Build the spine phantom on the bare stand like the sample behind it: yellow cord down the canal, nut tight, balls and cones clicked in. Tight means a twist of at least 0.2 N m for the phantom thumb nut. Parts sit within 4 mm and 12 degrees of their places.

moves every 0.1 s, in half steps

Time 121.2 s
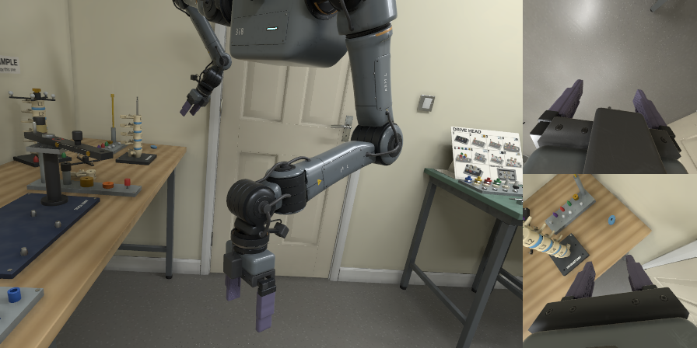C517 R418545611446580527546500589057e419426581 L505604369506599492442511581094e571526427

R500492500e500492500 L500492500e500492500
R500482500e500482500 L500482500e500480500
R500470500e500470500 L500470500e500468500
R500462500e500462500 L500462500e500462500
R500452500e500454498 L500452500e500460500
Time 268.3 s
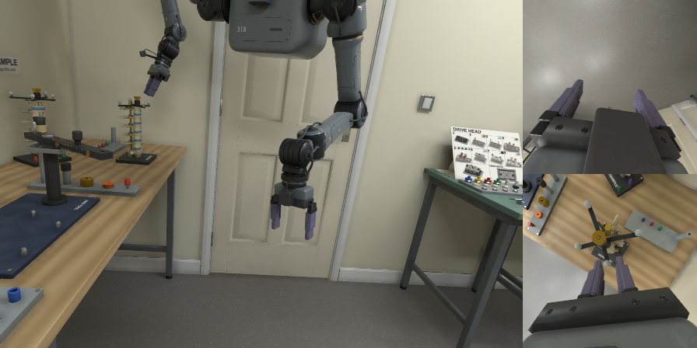C517 R379526592469590470431500573024e388392596 L531595436509599494421511560094e577517511

R437480554497506505504
R416500551497508505500
R408518546497508505500
R407530542497508505500
R410542533497510505500
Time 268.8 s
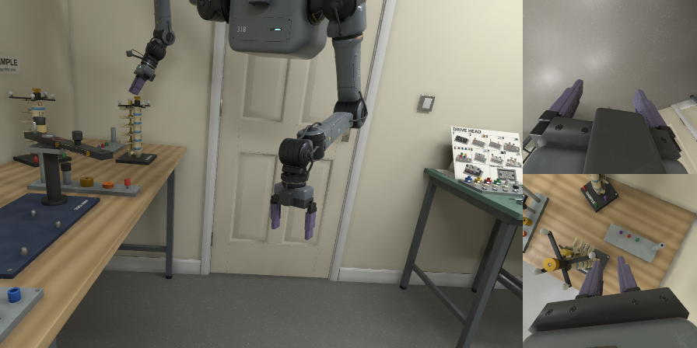C517 R356529605463588470437500577028e388396600 L531595436509599494421511560094e577517511

R414556523497510505500
R421568512499510506500
R428576503499510506500
R435582495497508507500
R440588491497508505500
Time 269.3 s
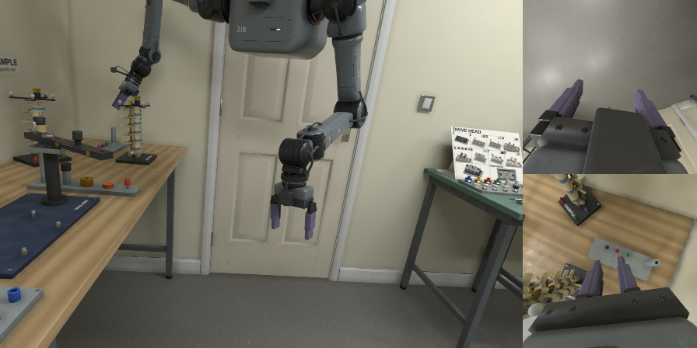C517 R335549607457585470443500582028e382416608 L531595436509599494421511560094e577517511

R446592488499510504500
R449592483499510506500
R453590483497508507500
R457586482497508505500
R467576483499508504500
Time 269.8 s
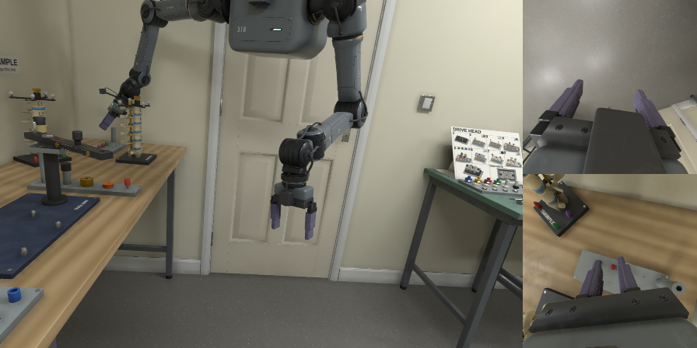C517 R322573602451582471450501586028e381443610 L531595436509599494421511560094e577517511

R482560488
R493540495500502502500
R498518500
hold
R500500500
hold
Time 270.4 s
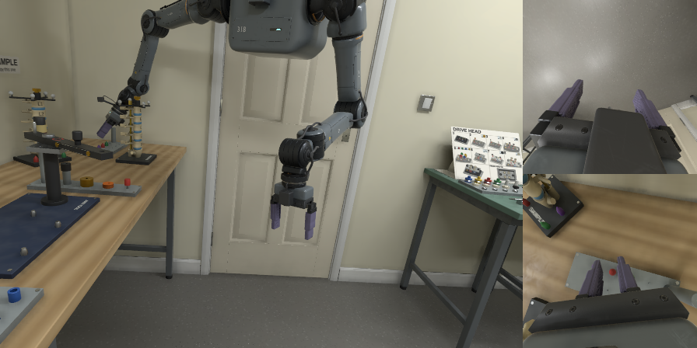C517 R320580602450582472451500587028e381453609 L531595436509599494421511560094e577517511

hold
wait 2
R500520500
R502538500
R504542497
R502536500
